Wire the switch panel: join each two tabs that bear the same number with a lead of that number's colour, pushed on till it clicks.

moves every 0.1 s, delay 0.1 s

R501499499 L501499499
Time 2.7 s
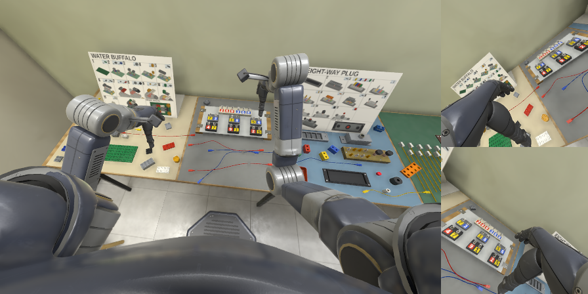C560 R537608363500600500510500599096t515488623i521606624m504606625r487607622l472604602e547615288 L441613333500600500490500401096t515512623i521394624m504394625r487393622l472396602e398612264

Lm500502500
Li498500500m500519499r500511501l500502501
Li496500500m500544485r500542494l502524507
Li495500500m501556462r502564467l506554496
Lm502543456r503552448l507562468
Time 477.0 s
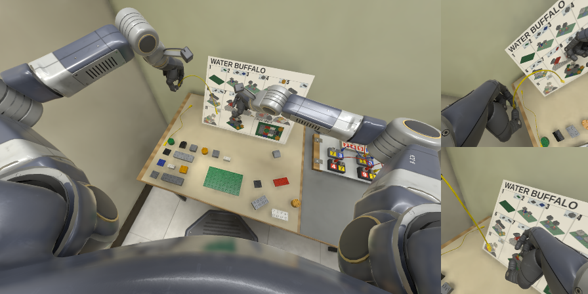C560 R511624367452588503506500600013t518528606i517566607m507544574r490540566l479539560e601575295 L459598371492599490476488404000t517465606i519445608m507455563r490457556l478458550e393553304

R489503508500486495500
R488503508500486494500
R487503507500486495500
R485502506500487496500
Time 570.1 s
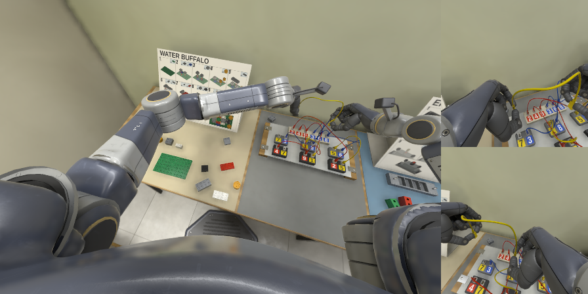C560 R597611340452585522537497593001t517534606i519555608m506545563r490543556l478542551e620575226 L572611356550587495473510404000t518466606i519445608m507455563r490458556l478459551e460577323

hold
hold
hold
hold
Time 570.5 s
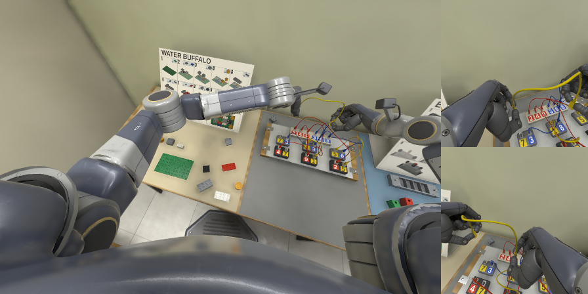C560 R599611339453585522537497593001t517534606i519555608m506545563r490543556l478542551e622576225 L573611356550587495473510404000t518466606i519445608m507455563r490458556l478459551e462577323

hold
hold
hold
L500500499
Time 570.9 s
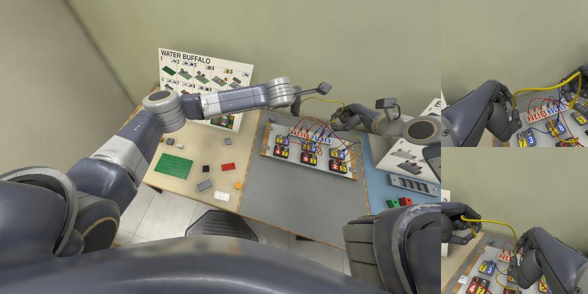C560 R599611339453585522537497593001t517534606i519555608m506545563r490543556l478542551e622576225 L573611356550587495473510404000t518466606i519445608m507455563r490458556l478459551e462577323

Rt502507497i502491495 L499505499t501494498i501507496r500499500
L498511499t501493497i501508495
R498500499 L498520499t501492497
R498502499t501508497 L498527499i502509495r500499499
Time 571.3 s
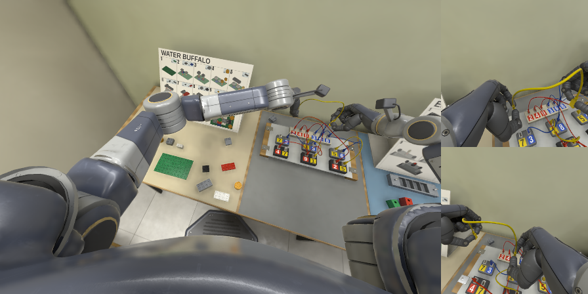C560 R599611339453585522537497593001t518534606i519555608m506545563r490543556l478542551e621576225 L573614356550587495473510404000t518466606i519445608m507455563r490457556l478459551e461579322

R498506499 L498533499
R499508499 L499536499
R499510499 L499536499e502516495
R499511499 L499535499e503514496
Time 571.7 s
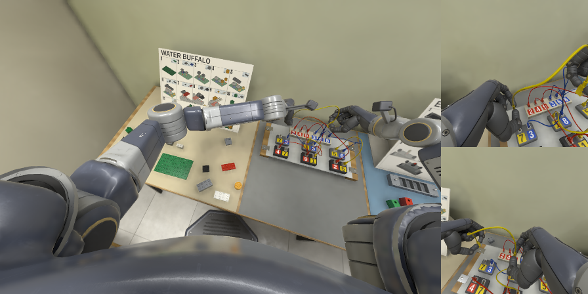C560 R598614339453585522537497593001t518534607i520555608m506545563r490543556l478542551e621577225 L573628356550587495473510404000t518466606i520445608m507455563r490457556l478459551e462586319

R499511499 L498534500e504515494
R499511499 L499532499e505513492
R499510499 L499529498
R499508499 L499524498
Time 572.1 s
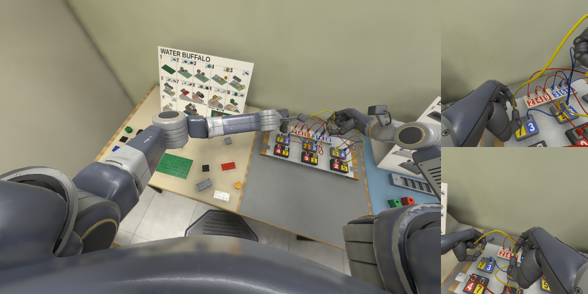C560 R598618339453585522537497593001t518534607i520555609m506545563r490543556l478542551e620580225 L573643356550587495473510404000t518466606i520445608m507455563r490457556l478459551e463592316

R499506499 L498518499
R499504500 L499511499
L499504500
R498499499
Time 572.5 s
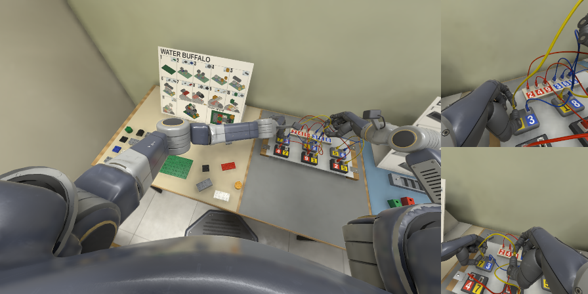C560 R598621339453585522537497593001t518534607i520555609m506545563r490543556l478542551e620581225 L573650356550587495473510404000t518466606i520445608m507455563r490457556l478459551e464595314

hold
hold
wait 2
L499502500498500501500
L499503500496499502500
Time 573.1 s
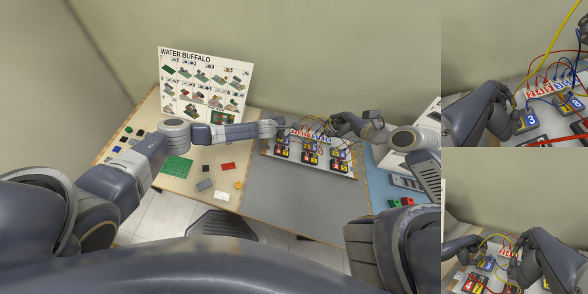C560 R598621339453585522537497593001t518534607i520555609m506545563r490543556l478542551e620581225 L573650356550587495473510404000t518466606i520445608m507455563r490457556l478459551e464595314

L499503500496499502500
L500502499
L499502499
L498502499
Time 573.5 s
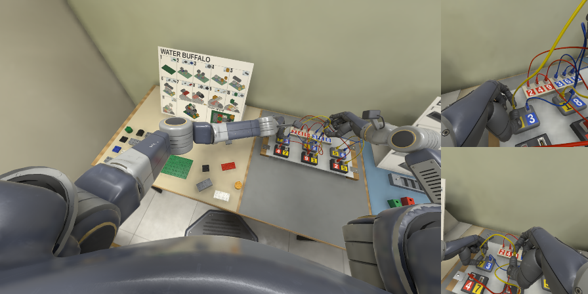C560 R598621339453585522537497593001t518534607i520555609m506545563r490543556l478542551e620581225 L573652356547588491473505404000t518466606i520445608m507455563r490457556l478459551e466594314

hold
hold
hold
L499504499t502487494i502512492m500500501
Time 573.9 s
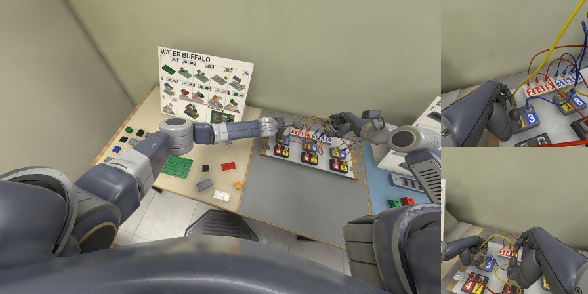C560 R598621339453585522537497593001t518534607i520555609m506545563r490543556l478542551e620581225 L573653356548587491473505404000t518466606i520445608m507455563r490457556l478459551e466594314

L499507498t503484491i503515489
L498509498t503483491
L498512497t502483491m500499499
L498515496e503503497
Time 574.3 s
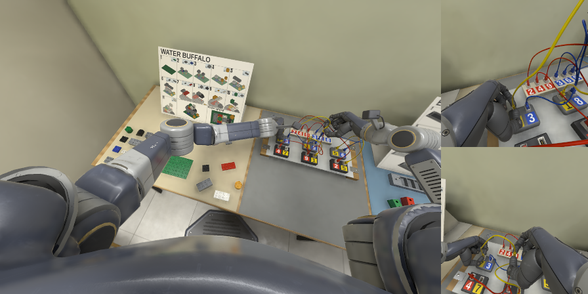C560 R598621339453585522537497593001t518534607i520555609m506545563r490543556l478542551e620581225 L573654356548587491473505404000t519466606i519445608m507456563r490457556l478459551e467594314

L497516495e503503497
L497514496500500501500t500483491i503516491
hold
hold
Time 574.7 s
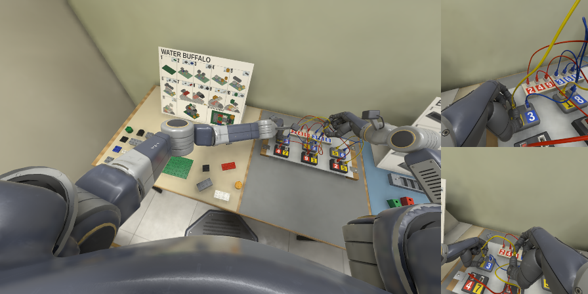C560 R599621340453585522537497593001t518534607i520555609m506545563r490543556l478542551e620581226 L573655357549587492473506404001t520465605i519444607m507455562r490457556l478459551e467595314

L498513496
L498512496t499485493i502515492
L498508497t499487494i502514493
L499503498t499491496i501510495
Lt499497499i500504499
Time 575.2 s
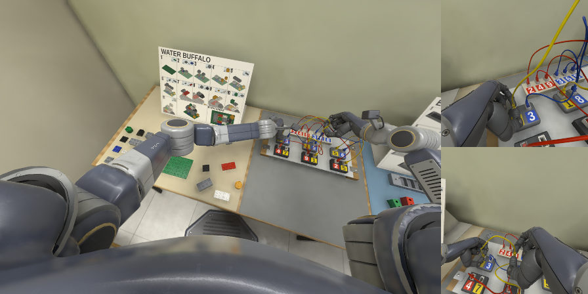C560 R598621340453585522537497593001t518534607i520555609m506545563r490543556l478542551e620581226 L573655356548587492473506404001t520465605i519444607m507455562r490457556l478459551e467595314

L498502496t501500500i501500500
L498500496t501502500i501498500
L498497497t500504500i500497500
L497490498501500499500t500505500i500496500
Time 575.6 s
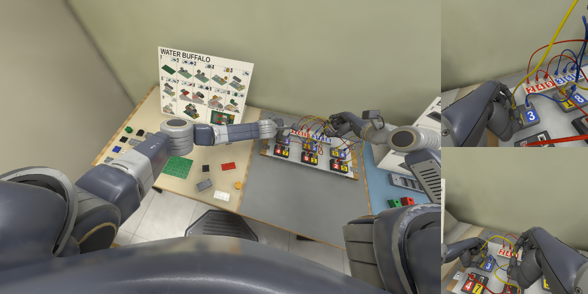C560 R598621339453585522537497593001t518534607i520555609m506545563r490543556l478542551e620581225 L572655355547588491473505404003t521466606i520442608m507455562r490457556l478459551e466594314

L497483499502500498500t498510500i498488499m500501504r500502504l500501502
L496479500502500498500t497511501i497484499m500501506r500501503l500502505
L495476500502500499500t498501501i499495500r500502507e492491507
R499500499499500500500 L496472500502501499500t498505501i499493501m500500506r500500504
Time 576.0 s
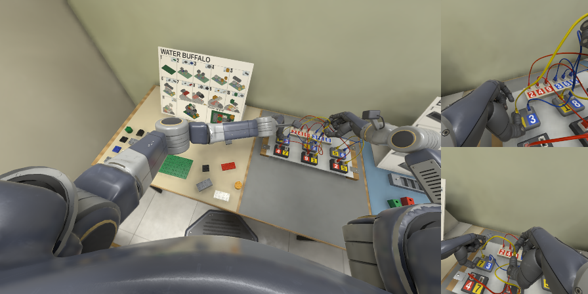C560 R598621339453585522537497593001t518534607i520555609m506545563r490543556l478542551e620581225 L571648356549587493474508404020t518477606i517429607m507456567r490458559l478460554e463594315

L495469501t497510505i498490505m499500505r500500504l501500502
L495466500m499501505r500500502l501500502
L495463500r500500502e493485509
L494462499t499503501l500500502e493484509
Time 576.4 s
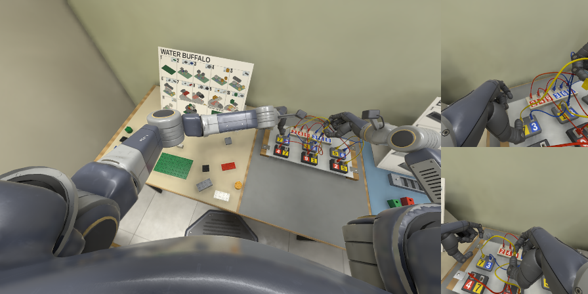C560 R598621339453586521537498593001t518534607i520555609m506545563r490543556l478542551e620581225 L569632356550587494473509404034t515486611i515419612m506457573r490459564l479461558e458588319

R497498499 L492463500t501497495i501504495m500500501r500501502l500500502e493484508
R490498499 L488468502t501495495i501505495e490486507
R481498498 L483475504i501505496e485489506
R470496497 L475484507t499500500i500501500e478494504
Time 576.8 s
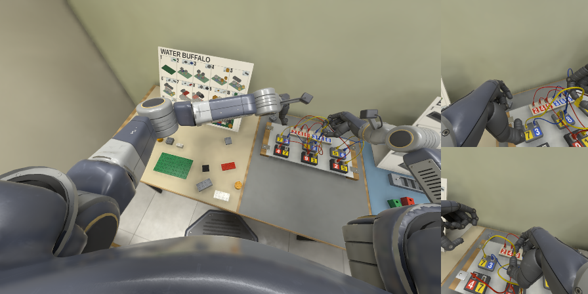C560 R594620339453585521537498593001t518534607i520555609m506545563r490543556l478542551e620581225 L564618357550587494473509404028t516483607i516423607m506457574r490460566l478461560e453582323

R461496497 L469490510t500496499i500504499m500500498r500500499l501500499e473497502
R459500497 L468495511t501495500i501505500m501500500r500500501l501500500e473500500
R463506497501499500500 L470498510e475502498
R473514497 L476500507t501497500i501503501m500500501r500500501e480502498
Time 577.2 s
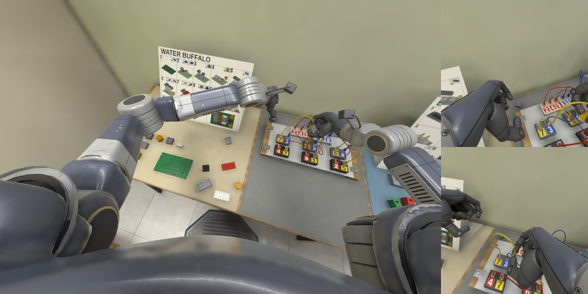C560 R580620338453586521537497593001t518534607i520555609m506545563r490543556l478542551e620581227 L553615362550587494473509404022t516479606i517427607m506457573r490460566l479461559e444581323

R483522498501499499500 L482500505i500502500e485501498
R492529499501499499500 L488500503t500499500e490501498
R498533499501499499500 L491500502t500502500i500502500e493500499
R500535499502499499500 L492500501t500499499i501504499m500500499r500500498l500500499
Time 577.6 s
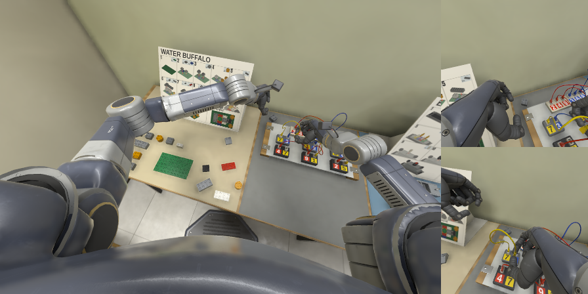C560 R574633338453586522535495594001t518534607i520555609m506545563r490543556l478542551e616591228 L546616364550587494473509404019t517477606i517430607m506457574r490460566l479461560e436582322

R500535500502499499500t500509496 L492499502i500501500m501500500r500500499l499500500
R500531500501499499500 L493499502t500499500i500499500m500500501l500501500
R500527499501499499500 L494499501m500500501r500500501l500500501
R499519499e499503503 L495499500t500500501
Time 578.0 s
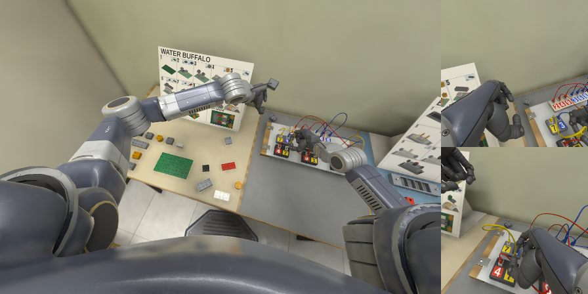C560 R574647338454586523534493594000t517535606i520555609m506545563r490543556l478542551e613596227 L543616365550587494473509404018t517476606i517431607m506457575r490460566l479461560e434582322

R499512500e501500504 L496499500
R500506500500499500500e500501503
Re499501501
hold
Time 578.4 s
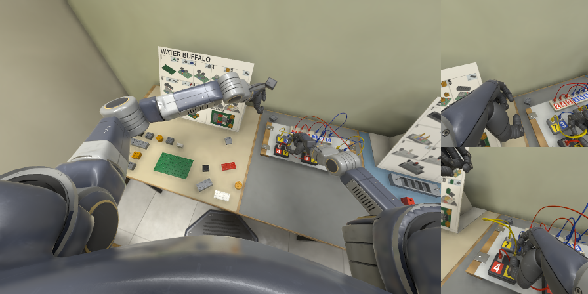C560 R575650338454586523533493594000t517535606i520555609m506545563r490543556l478542551e613596227 L543615366550587494473509404018t517476607i517430607m506457575r490460566l479461560e434582322

R499499499
R498500499500501499500 L499500499
R498501499498503498500
R498502499497505496500
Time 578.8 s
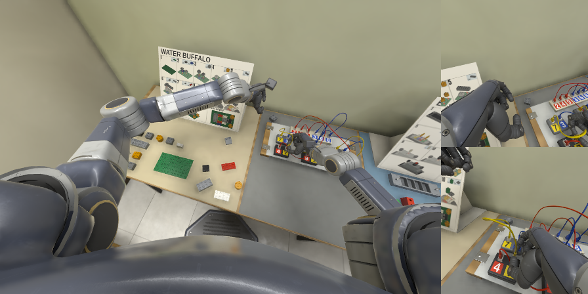C560 R574651338455586523534493594000t517535606i520555609m506545563r490543556l478542551e612598227 L543616366550587494473509404017t517476607i517430607m506457575r490460566l479461560e434582322

R498502499498504497500
R499502499
R499503499
R499503499
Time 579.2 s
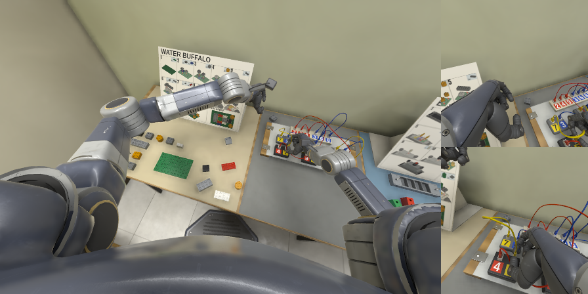C560 R574652338459588522538494593000t517535606i520555609m506545563r490543556l478542551e608603227 L543616366550587494473509404017t517476607i517430607m506457575r490460566l479461560e434582322

hold
hold
R499498499
R499496499
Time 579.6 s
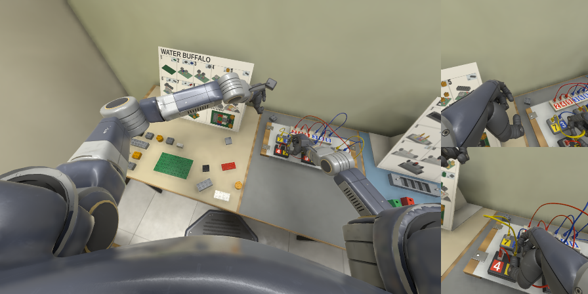C560 R574652338459588522538494593000t517535606i520555609m506545563r490543556l478542551e608603227 L543616366550587494473509404017t517476607i517430607m506457575r490460566l479461560e434582322

hold
hold
hold
R499499500500502501500
R499499500500504501500
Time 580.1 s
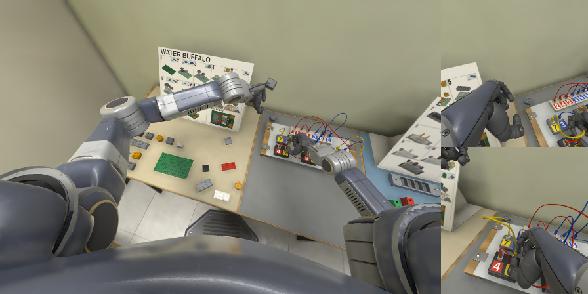C560 R574652338458588522538495592000t517535606i520555609m506545563r490543556l478542551e608602227 L543616366550587494473509404017t517476607i517430607m506457575r490460566l479461560e434582322

R499500499
R499502499
R498503499
R498503499
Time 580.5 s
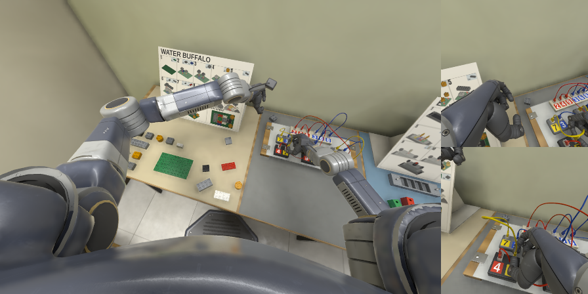C560 R574652338458588524541495591000t517535606i520555609m506545563r490543556l478542551e606605226 L543616366550587494473509404017t517476607i517430607m506457575r490460566l479461560e434582322

hold
hold
hold
R499504499t502513493i502487492
R499507498t502517491i503484489
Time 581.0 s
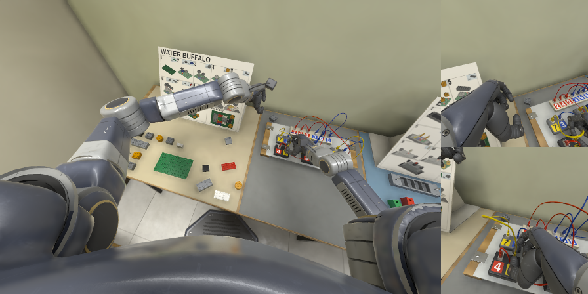C560 R574653338458588524541495591000t517535606i519555609m506545563r490543556l478542551e606605226 L543616366550587494473509404017t517476607i517430607m506457575r490460566l479461560e434582322

R499510497
R499512497t502517490
R499514496
R498514496
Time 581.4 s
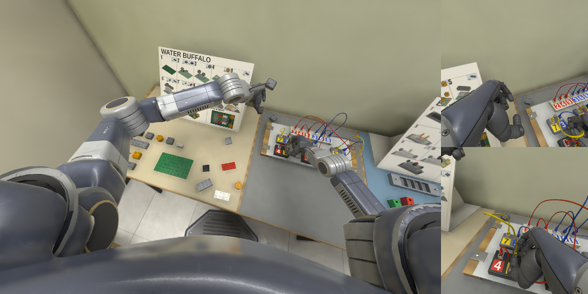C560 R574655338458588525541494591001t518535606i519555608m507545563r490543556l478542551e606606226 L543616366550587494473509404017t517476607i517430607m506457575r490460566l479461560e434582322

R499514496
hold
R499513497
hold
R499512497
R499508498
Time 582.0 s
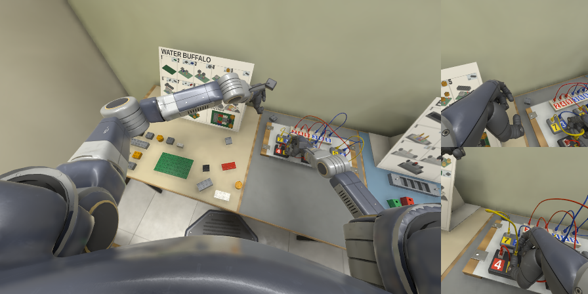C560 R574655338459587525541493591000t518535604i519556608m507545563r490543556l478542551e605606226 L543616366550587494473509404017t517476607i517430607m506457575r490460566l479461560e434582322

R499503499t501516493
R499502498t501512495i503487493m500499502r500499502l500499501
R498502497t500504499i501497497m500500506r500498505l501499502e502498500
R498501496t500498501i500504499m500499510r500496507l501498507
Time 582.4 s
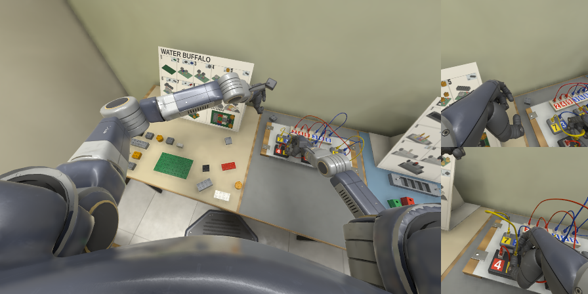C560 R574655338459588524541495591000t518536605i518556608m507545564r490543557l478541552e605606226 L543616366550587494473509404017t517476607i517430607m506457575r490460566l479461560e434582322

R499497496500499501500t500497501i500505499r500498507
R500491497500498501500t499496502i499504500r500499505l500499505
R501485498500497501500t499496501i499503500m500500502r500501503l500499502
R502481499500497501500i500501500r500500502l500500501
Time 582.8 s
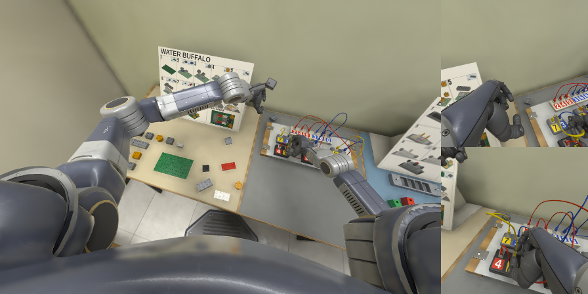C560 R574652337457588522539495592005t517533606i518561608m507544573r490540565l479539558e608603225 L543615366550587494473509404017t517476607i517430607m506457575r490460566l479461560e434582322

R502478499500497501500i500499500l500500501
R502476498500497501500
R502474498500497501500t500495500i499504500l501500501
R502472498500497501500t499489501i498513500
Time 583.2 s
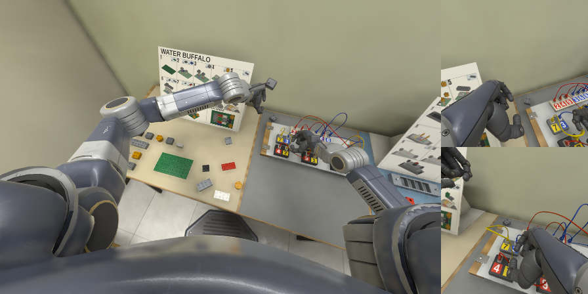C560 R575643336455587520535496594007t517531607i518561608m507544574r490540566l478539559e613595226 L543616366550587494473509404017t517476607i517430607m506457575r490460566l479461560e434582322

R502469497t498488501i498516500
R502466496t499491501e510479500
R502464495t499494500e510477499
R502463495
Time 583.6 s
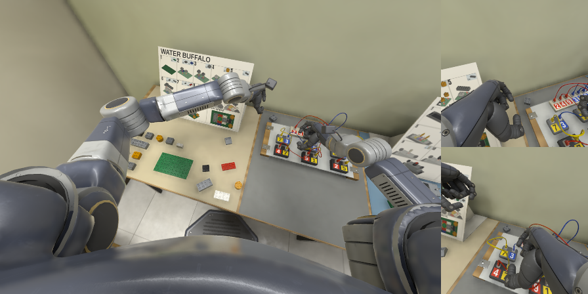C560 R577627335454587519533496594028t516518608i516578608m507544574r490540566l479539560e619584226 L543616365550587494473509404017t517476607i517430607m506457575r490460566l479461560e434582322

R502463496
R502467496t501499500
R501472496
R500480497e504486501
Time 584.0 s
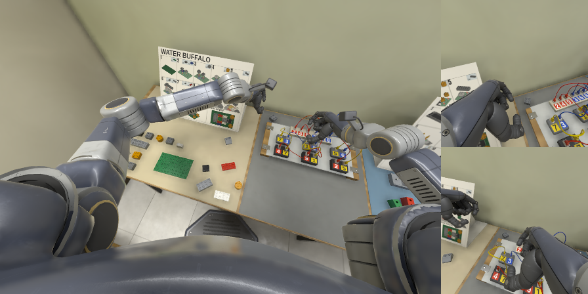C560 R578613333454587519533497594030t516516607i516578608m507544574r490540566l479539560e621576225 L542616366550587494473509404017t517476607i517430607m506457575r490460566l479461560e434582322

R500487498
R500493499
hold
hold
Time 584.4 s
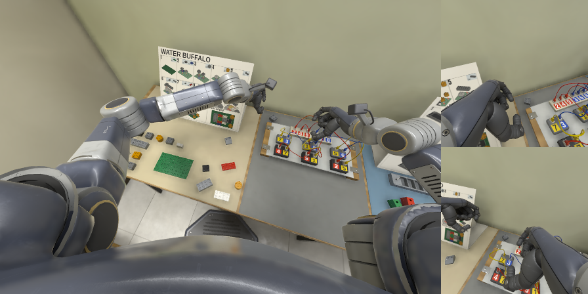C560 R578609333454587519533496594030t516516607i516578608m507544574r490540566l479539560e622573225 L542616366550587494473509404017t517476607i517430607m506457575r490460566l479461560e434582322

hold
hold
hold
hold
